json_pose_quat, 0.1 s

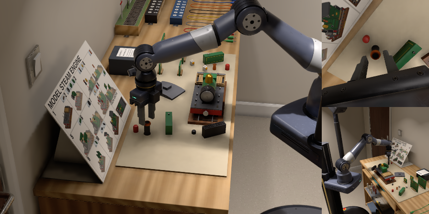R 333 560 919, -1 0 -100, 33 -95 0, 38. Base. Camera -940 1310 1904, 71 -45 -54, -54 -84 0
{"arm": {"position": [0.333, 0.560, 0.919], "rotation": [0.001, 0.986, 0.166, -0.003], "gripper": 0.038}, "base": [0.000, 0.000, 0.000]}

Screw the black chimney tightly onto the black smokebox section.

{"arm": {"position": [0.333, 0.559, 0.905], "rotation": [0.001, 0.986, 0.165, 0.000]}}
